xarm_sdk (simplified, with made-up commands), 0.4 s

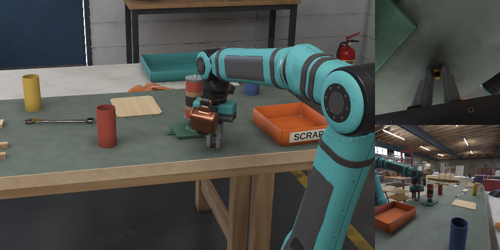R 412 154 914, 0 -1 -100, -34 -94 1, 16. Camera -1025 277 1537, 93 -3 -37, -3 -100 1
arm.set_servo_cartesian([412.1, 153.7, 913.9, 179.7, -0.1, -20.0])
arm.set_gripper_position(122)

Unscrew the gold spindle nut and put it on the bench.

arm.set_servo_cartesian([411.8, 154.0, 913.0, 179.6, 0.0, -19.9])
arm.set_gripper_position(254)
